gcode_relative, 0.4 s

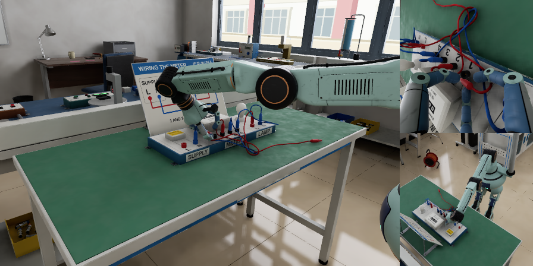R 630 -31 58, -22 -59 -78, 29 72 -63, 28, tips 0 -22 132, 20 11 134, -18 11 133. Base. Camera 27 742 423, 61 -71 -35, -76 -65 2

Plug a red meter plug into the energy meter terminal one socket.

G91 G1 X0.0 Y0.0 Z0.0 A0.0 B0.0 C0.0 S27.4
M100 (index) -0.5 -0.3 -1.4
